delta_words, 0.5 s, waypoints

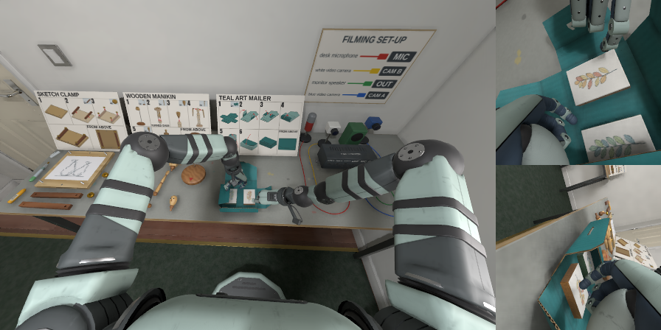R 65 635 321, -11 90 42, -99 -12 0, 41, tips 13 2 99, 13 76 99, 5 36 63, -8 34 56. L -62 638 380, -43 87 -25, -76 -50 -42, 42, tips 13 -2 98, 12 -76 99, 5 -37 62, -8 -34 56. Base. Camera 664, 0 78 63, 100 0 0

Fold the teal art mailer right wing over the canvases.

R left 37 up 17 tipright 1 close 1t499500500r500500500 L left 2 down 7 near 2 tipnear 1 tipleft 1 open 7t500499501i500486499m500500500r500500500 B500500500
